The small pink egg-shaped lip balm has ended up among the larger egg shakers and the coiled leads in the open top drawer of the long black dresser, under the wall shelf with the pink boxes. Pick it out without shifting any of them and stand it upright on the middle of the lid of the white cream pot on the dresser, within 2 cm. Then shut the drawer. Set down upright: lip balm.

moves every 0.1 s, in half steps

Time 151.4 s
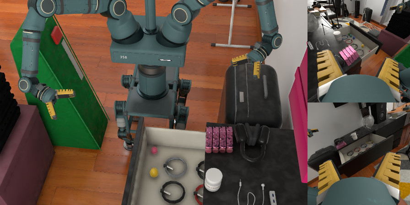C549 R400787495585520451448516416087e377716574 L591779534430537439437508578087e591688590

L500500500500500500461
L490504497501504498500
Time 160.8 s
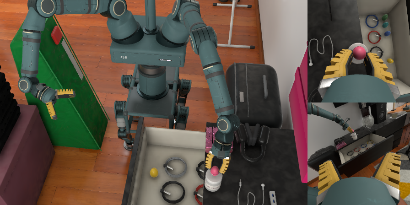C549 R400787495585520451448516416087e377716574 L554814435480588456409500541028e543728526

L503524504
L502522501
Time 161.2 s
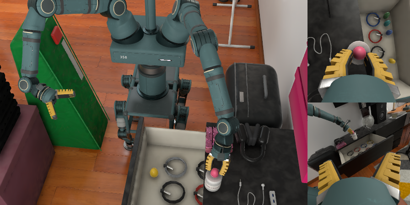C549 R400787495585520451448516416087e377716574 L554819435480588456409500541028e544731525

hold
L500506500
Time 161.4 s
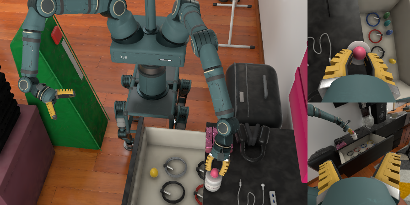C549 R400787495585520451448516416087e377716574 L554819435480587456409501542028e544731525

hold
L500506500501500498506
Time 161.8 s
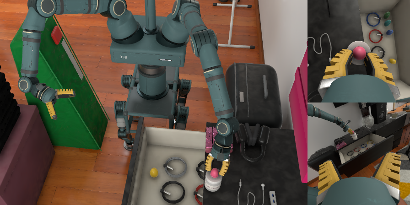C549 R400787495585520451448516416087e377716574 L554819435481587455409501542028e544731525

R512516495501500503460 L502506501502500501529
R525532491502500508460
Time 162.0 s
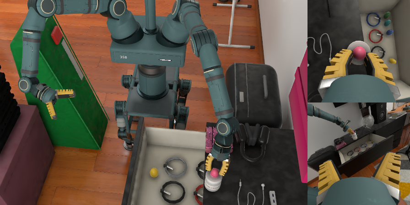C549 R400788495585521451448516416087e378716573 L554819435481587456409501542028e544731525

R542554486504502514460
R551570482507502517500
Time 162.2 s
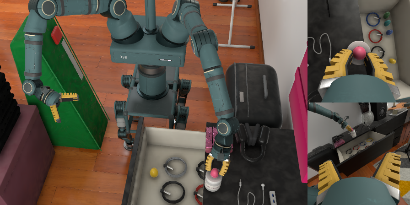C549 R404793493584525451447514416087e379718571 L554819435480587456409501542028e544731525

R559582480507502520500 L500506500
R564588478508502523460
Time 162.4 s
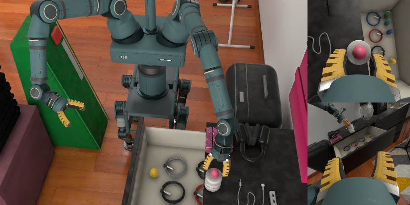C549 R411802491581533452446513417057e381721567 L554820435480588456409500542058e544732525

R563586480506504522460
R563586480506504522460 L502496501
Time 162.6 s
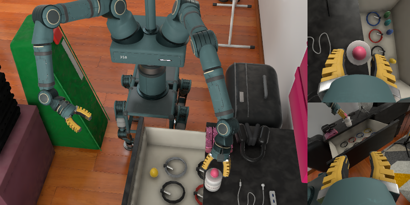C549 R417811489578540452444511418048e383724563 L554820435480588456409500542058e544732525

R565588481509504521460 L503484506
R563588480509502521461 L504468514
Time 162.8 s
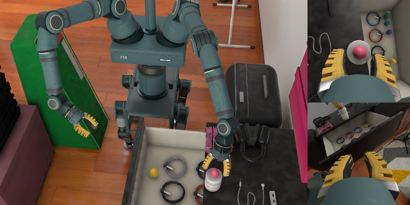C549 R423818487575545452443509419028e386728558 L554820435480588456409501542058e544731526

R565588481506502522500 L506446526
R563586480506504522500 L509434537
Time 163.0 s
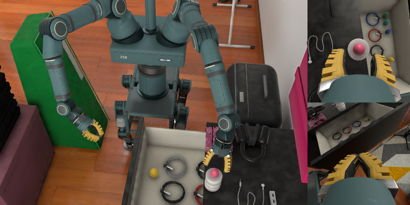C549 R431830484570554454441507419000e390734553 L555814438480588456409500541058e544724528

R567586482506504522500 L513428552
R570584481506502522500 L513430568500500500500
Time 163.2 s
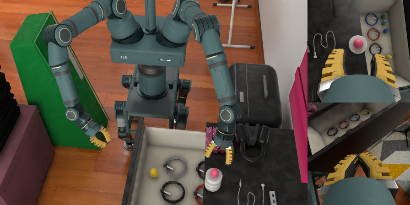C549 R438840482565560454440504420000e394740549 L556806443481588456409501541058e546715531

R567578482506502519500 L510434578
R562570486505502516500 L510436583
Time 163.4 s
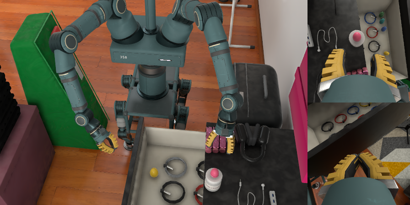C549 R446848480561566456440502420000e400745545 L558799452481587455409501541058e547705538

R549554490505502512500 L510438583
R536534492502502508500 L511440581
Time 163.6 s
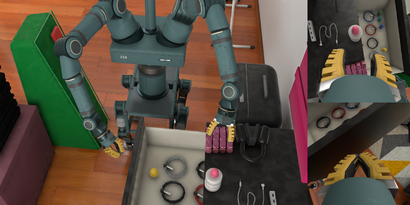C549 R451854479557569457439501421000e404750543 L559792460481587455409501541058e549696545

R518518496 L510444578
L507450570
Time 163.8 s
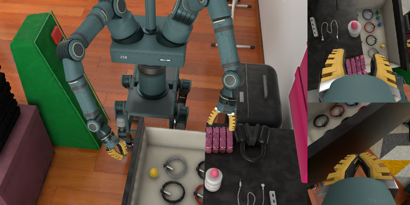C549 R454857478556571457439500421000e405752542 L560786469481587455409501541058e551688552

R498500499 L507462554
L505474537
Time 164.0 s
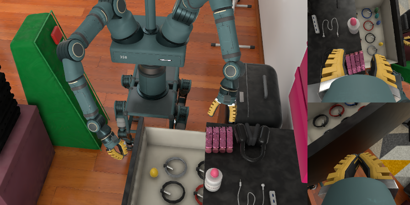C549 R454857478556570456439500421000e405753542 L560781475480587455409501541058e552684558

L505486521
hold
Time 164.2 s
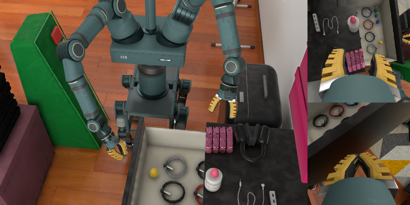C549 R454857478556571456439500421000e405753542 L561780477480587455409501541058e552682560

hold
hold
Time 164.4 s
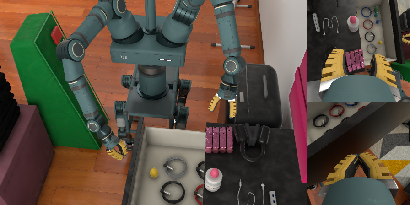C549 R454857478556571456439500421000e405753542 L561780478480587456409501541058e552682560

R514500499
R529500497
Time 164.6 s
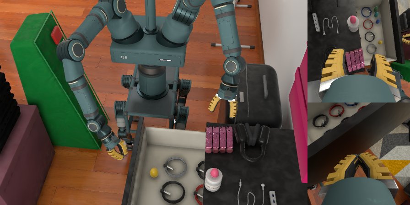C549 R454857478556571456439500421000e405753542 L561780478480588456409501541058e552682560

R534500496
R531500497
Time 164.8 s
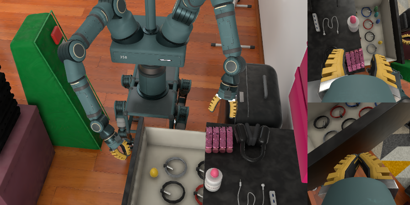C549 R458857478556571456439500421000e406754542 L561780477480588456409501542058e552682560

R531498497
R534498496
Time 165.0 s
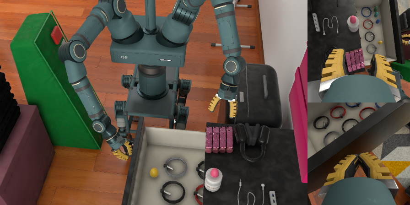C549 R460857477555571456438500421000e407754541 L561780478481588456409501541058e552682560

R554498493
R568498492
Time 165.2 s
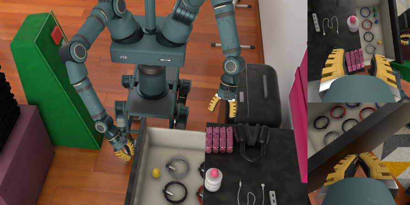C549 R464857477555571456438500421000e408755541 L561780478481588456409501541058e552682560

R584498489
R593498489
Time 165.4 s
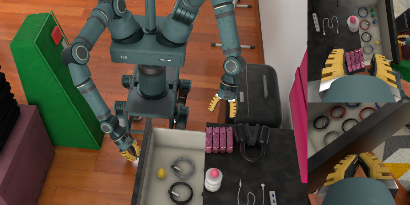C549 R469857476555571456438499421000e410758540 L561780478481588456409501541058e552682560

R595498488e507568504
R588498489e508572507
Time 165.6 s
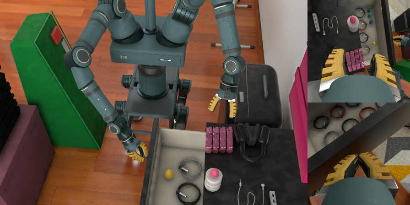C549 R480857475555571457438500421000e411764540 L561780478481588456409501541058e552682560

R583498490e525560500
R595498488e549544493
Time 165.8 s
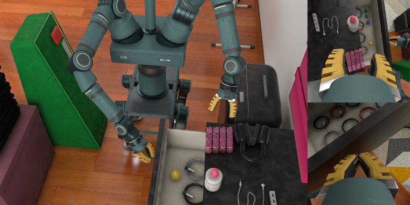C549 R487857474555571457438500421000e412770541 L561780478481588456409501541058e552682560

R617498486e576536487
R628498483e594530485
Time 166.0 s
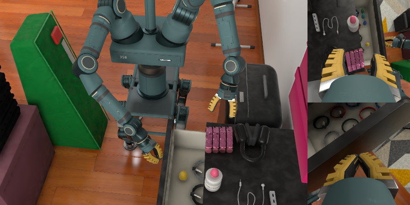C549 R498857472555571457439500421000e420774539 L561780478481588456409501541058e552682560

R625498484e602522487
R615498485e602518492
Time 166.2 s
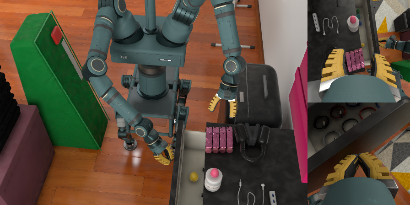C549 R510857470555571457439500421000e430776538 L561780478481588456409501541058e552682560

R608498486e598516499
R594498487e586518506
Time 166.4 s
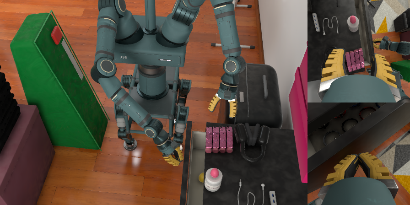C549 R521857469555571457439500421000e440778537 L561780478481588456409501541058e552682560

R578496490
R559498491
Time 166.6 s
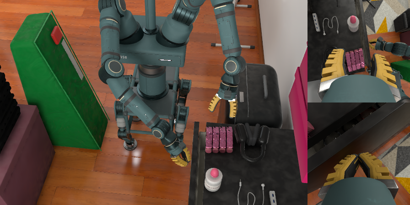C549 R529857468555571457439500421000e447780538 L561780478481588456409501541058e552682560

R547498494
R540498494
